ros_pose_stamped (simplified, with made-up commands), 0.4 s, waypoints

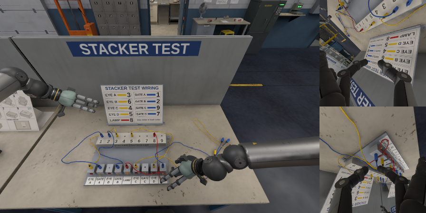R 362 -77 151, 33 46 -83, -82 57 -1, 20, tips 0 -20 145, 23 101 130, 0 19 146, -23 99 132. L 616 365 313, 22 -73 -65, 61 62 -49, 23, tips 0 21 145, 23 -102 129, 0 -19 147, -23 -99 133. Base. Head 0 45. Camera 137 2 789, 70 0 -71, 0 -100 0
right_pose: {position: {x: 0.3623, y: -0.0774, z: 0.1505}, orientation: {x: -0.442, y: 0.847, z: 0.132, w: 0.264}}
right_gripper: {position: 0.0204}
right_thumb: {thumb_x: 0.0000, thumb_y: -0.0195, thumb_z: 0.1450}
right_index: {index_x: 0.0230, index_y: 0.1014, index_z: 0.1303}
right_middle: {middle_x: 0.0000, middle_y: 0.0186, middle_z: 0.1464}
right_ring: {ring_x: -0.0230, ring_y: 0.0992, ring_z: 0.1323}
left_pose: {position: {x: 0.6157, y: 0.3648, z: 0.3135}, orientation: {x: 0.259, y: 0.872, z: -0.348, w: 0.228}}
left_gripper: {position: 0.0228}
left_thumb: {thumb_x: 0.0000, thumb_y: 0.0211, thumb_z: 0.1448}
left_index: {index_x: 0.0230, index_y: -0.1024, index_z: 0.1291}
left_middle: {middle_x: 0.0000, middle_y: -0.0194, middle_z: 0.1466}
left_ring: {ring_x: -0.0230, ring_y: -0.0986, ring_z: 0.1327}
base: {forward: 0.0000, left: 0.0000, turn_left: 0.000}
head: {pan: 0.000, tilt: 0.786}

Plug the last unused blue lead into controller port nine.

right_pose: {position: {x: 0.3984, y: -0.1377, z: 0.1775}, orientation: {x: -0.551, y: 0.793, z: 0.037, w: 0.258}}
right_gripper: {position: 0.0215}
right_thumb: {thumb_x: 0.0000, thumb_y: -0.0203, thumb_z: 0.1447}
right_index: {index_x: 0.0230, index_y: 0.1025, index_z: 0.1290}
right_middle: {middle_x: 0.0000, middle_y: 0.0184, middle_z: 0.1464}
right_ring: {ring_x: -0.0230, ring_y: 0.1022, ring_z: 0.1291}
left_pose: {position: {x: 0.6148, y: 0.3642, z: 0.3141}, orientation: {x: 0.259, y: 0.872, z: -0.348, w: 0.228}}
left_gripper: {position: 0.0229}
left_thumb: {thumb_x: 0.0000, thumb_y: 0.0210, thumb_z: 0.1447}
left_index: {index_x: 0.0230, index_y: -0.1022, index_z: 0.1294}
left_middle: {middle_x: 0.0000, middle_y: -0.0195, middle_z: 0.1466}
left_ring: {ring_x: -0.0230, ring_y: -0.1020, ring_z: 0.1293}
base: {forward: 0.0000, left: 0.0000, turn_left: -0.001}
